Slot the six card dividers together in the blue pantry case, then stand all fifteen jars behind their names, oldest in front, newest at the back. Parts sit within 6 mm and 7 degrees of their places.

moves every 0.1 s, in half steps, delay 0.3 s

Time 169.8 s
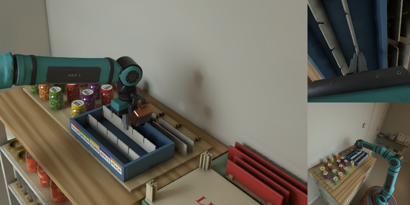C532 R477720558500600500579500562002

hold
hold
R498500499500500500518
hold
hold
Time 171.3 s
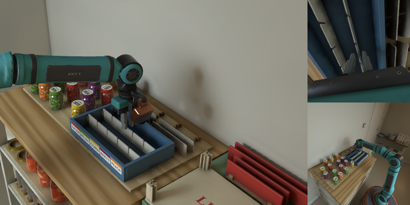C532 R478715558500600500579500562020

R627488488
R627516488
R618538489
R596550492
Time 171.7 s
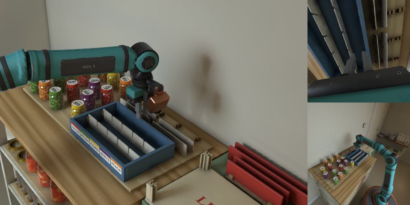C532 R493705557500600500578500562020

R569550493
R539534495
hold
hold
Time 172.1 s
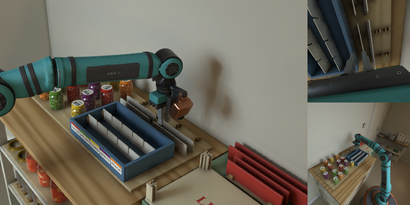C532 R511711555499600500579501562020

hold
hold
R498516499
R498532499
R498548499
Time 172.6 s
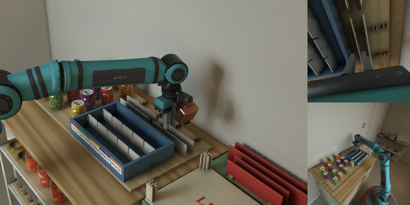C532 R515714555500600500579500562020

R498552499
R497546500
R497534500
R497518500
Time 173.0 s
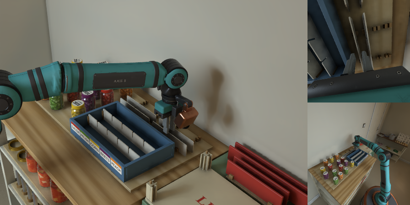C532 R515720555500600500579500562020

hold
hold
R498498499501500498480
hold
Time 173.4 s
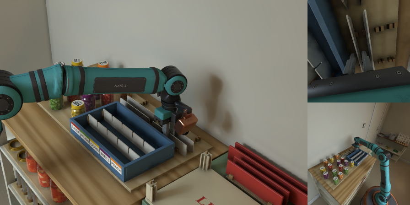C532 R515725555500600500579500562020

hold
hold
hold
hold
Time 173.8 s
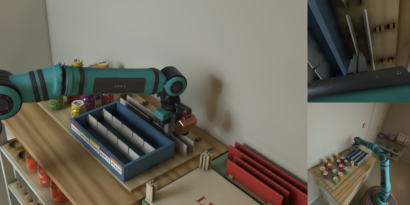C532 R515726555500600500579500562002

R500474500
R498448499
R497412498500498500500
R489390494500492500500
R475400483500470500500
R459426472500446500500
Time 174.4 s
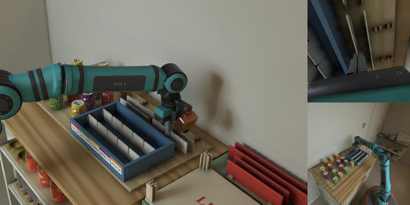C532 R515721555500600500579500562002

R449456464500426500500
R448474461500418500500
R451486462500416500500
R451490464500416500500
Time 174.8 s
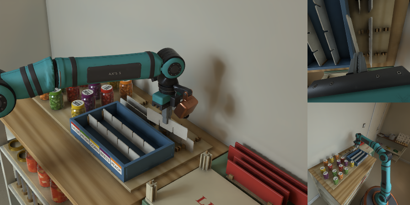C532 R511707552500600500565500576002

R449492464500414500500
R449492463500414500500
R451494464500414500500
R450496465500414500500
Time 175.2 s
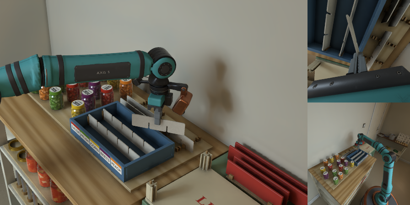C532 R503705546500600500524500597002

R448498462500414500500
R448500461500416500500
R449508462500430500500
R452514465500448500500
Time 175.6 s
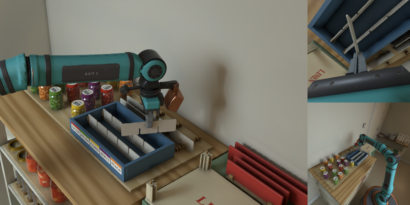C532 R495704540500600500475500597002

R466512475500470500500
R480506486
hold
hold
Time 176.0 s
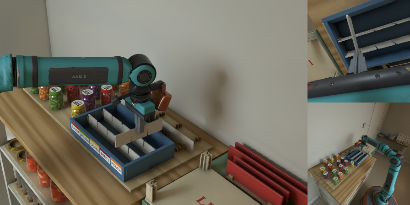C532 R487706534500600500441500581002

hold
R496508499
R496518499
R496528499
R498534499
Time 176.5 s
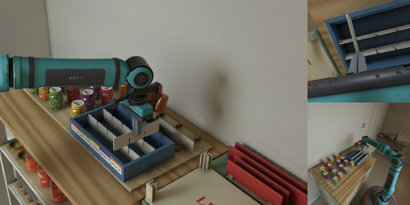C532 R486707533500600500438500578002

R500540500
R498548499
R497552500
R497550500
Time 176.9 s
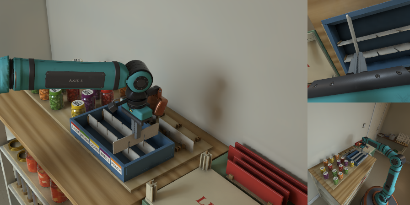C532 R486710533500600500438500578002

R497540500
R498528499
R498514499
hold
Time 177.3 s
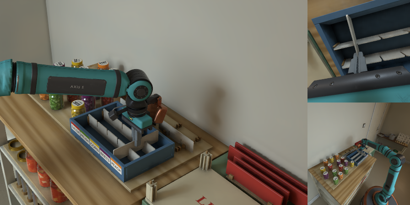C532 R486719533500600500438500578002

hold
R499500502500500500518
hold
hold
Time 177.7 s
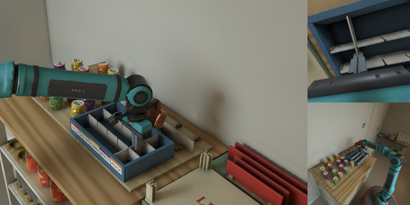C532 R486723533500600500438500578002

hold
hold
hold
R498474499
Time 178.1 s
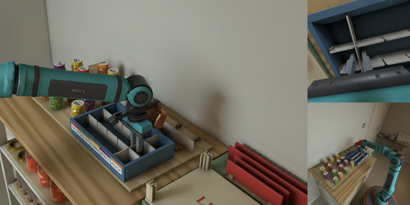C532 R486723533500600500438499578020

R500448500498504499500
R511418509498526499500
R524404518500550500500
R539414531500572500500
R553436540500582500500
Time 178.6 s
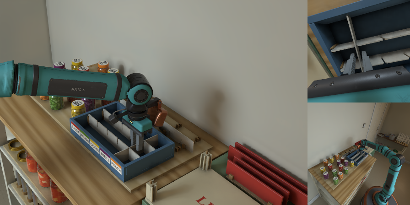C532 R486720533500600500438500579020

R562462547500588500500
R567478552500590500500
R569490553500592500500
R570496555500590498500
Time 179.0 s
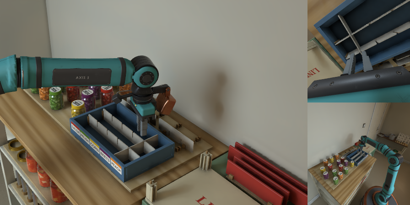C532 R491707537500600500468500595020

R571504556500590498500
R571512556500590500500
R572524555500590500500
R571536553500588500500
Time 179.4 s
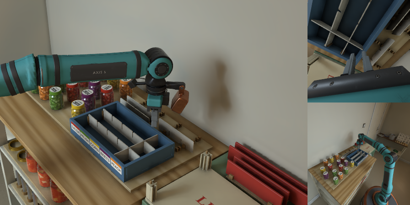C532 R503704546500600500518500598020

R561544547500568500500
R549546540500546500500
R528534525501524499500
R514518512
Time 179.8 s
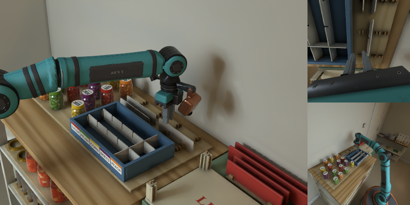C532 R515708555500600500564500577020

hold
hold
R500498500
hold
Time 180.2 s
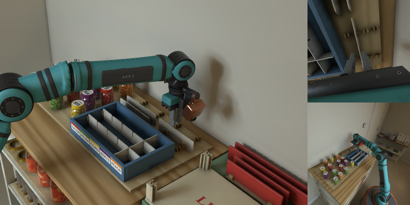C532 R521714560500600500578500562020

R498506499
R498522499
R498540499
R498552499
R500550500
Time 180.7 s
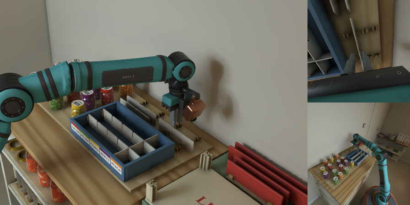C532 R521714560500600500578500562020

R497540500
R497526500
hold
hold
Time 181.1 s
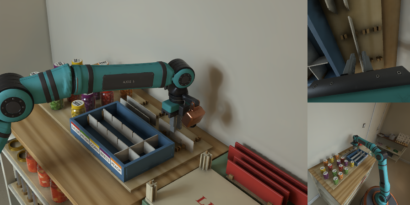C532 R521722560500600500578500562020

hold
R500498500500500500480
hold
hold
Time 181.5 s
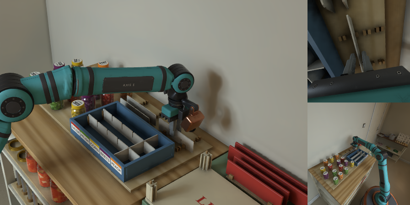C532 R521726560500600500578500562020

R498496499
hold
hold
R498476499
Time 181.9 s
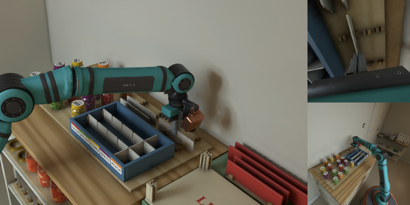C532 R521726560500600500578500562002

R496452499500498500500
R488418496500490500500
R475400493500476500500
R457408486500456500500
R441432483500438500500
R431458479500424500500
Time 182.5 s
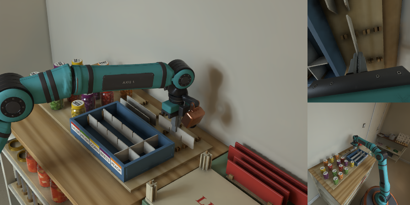C532 R521720560500600500577500563002

R424476477500418500500
R424488476500418500500
R423494476500418500500
R423496474500418500500
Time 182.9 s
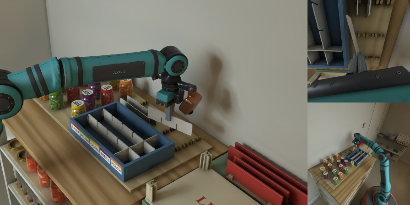C532 R513708558500600500555500584002

R422498475500416500500
R421496477500416500500
R422498477500416500500
R417496475500418500500
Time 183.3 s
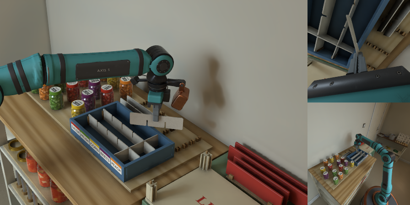C532 R503707554500600500517500599002

R414496472500422500500
R418496475500438500500
R428498478500458500500
R450498485500476500500
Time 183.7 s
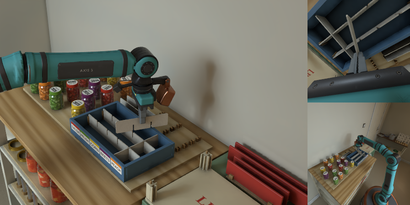C532 R488707550500600500464500593002

hold
hold
hold
hold
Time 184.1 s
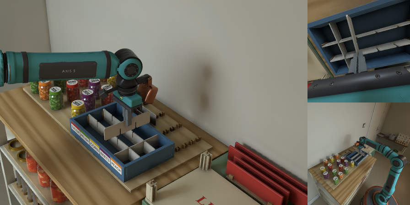C532 R477706546501600500439500579002

R498508499
R497520498
R498530499
R498534499
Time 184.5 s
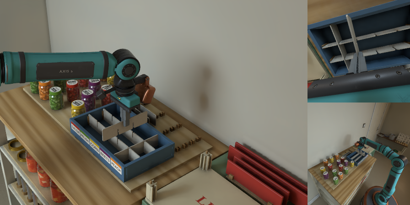C532 R475707546500600500438500578002

R497540500
R497548500
R497550500
R498550499
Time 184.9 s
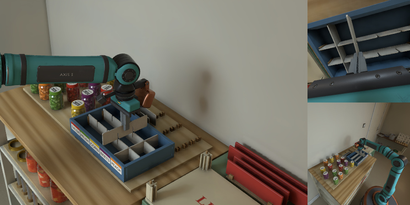C532 R475712546500600500438500578002

R498540499
R498528499
R498514499
hold
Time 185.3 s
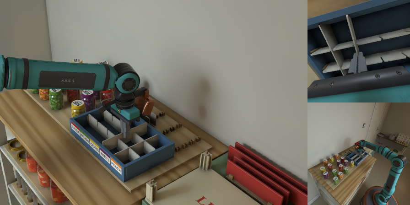C532 R475720546500600500438500578002

hold
R498498499
hold
hold
hold
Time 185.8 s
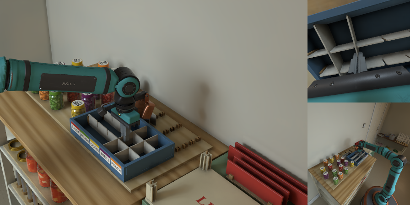C532 R475723546500600500438500578002

R498498499500500500518
hold
hold
hold
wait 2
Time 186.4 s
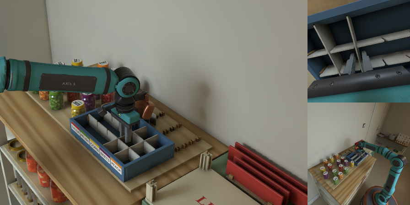C532 R475723546500600500438500578020

R497476500
R499452502500502500500
R500420513500510500500
R502400527500522500500
R505410549500544500500
R506434566500564500500
R509464579500576500500
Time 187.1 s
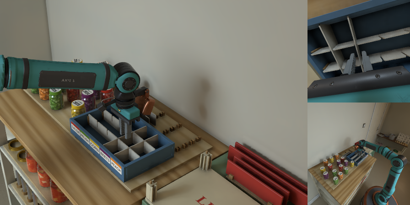C532 R475717546500600500439500579020

R509482585500582500500
R510492587500584500500
R508494586502584500500
R510500588502584500500
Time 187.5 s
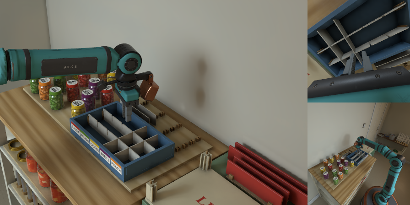C532 R477705556500600500465500594020

R508502586500584500500
R510508585500586500500
R509514586500586500500
R509526586502584499500
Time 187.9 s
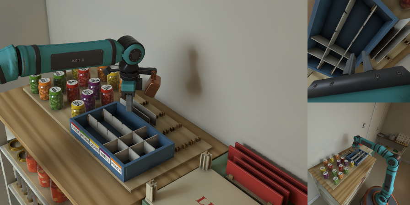C532 R478704570500600500512500599020

R510534587502580499500
R509542576500562500500
R506542561500540500500
R502530538500520500500
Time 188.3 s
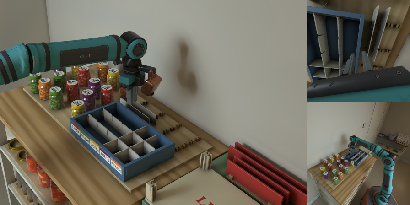C532 R480706584500600500557500582020

R500514518
hold
hold
hold
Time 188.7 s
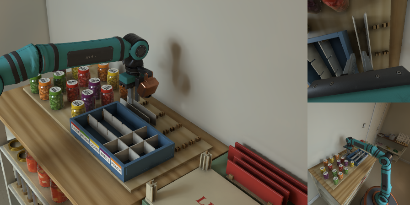C532 R482713595500600499577500563020

hold
hold
R500498497
R501498496
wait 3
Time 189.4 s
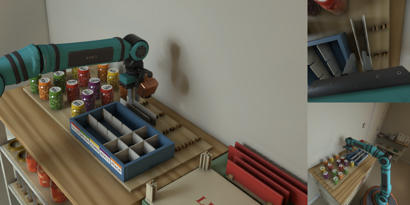C532 R482714596500600500578500562020

hold
R498514499
R498532499
R498548499
R500552497
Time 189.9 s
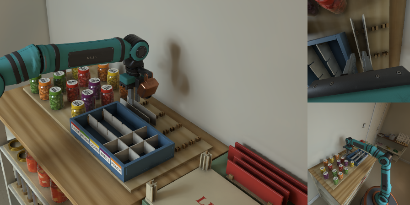C532 R482714596500600500578500562020

R498546496
R498532496
R497518498
hold
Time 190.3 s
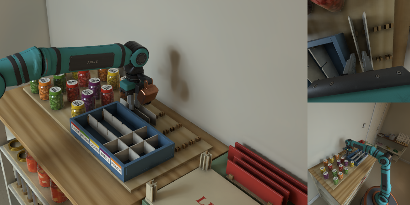C532 R482722596500600500578500562020

hold
R500498497500500500480
hold
hold
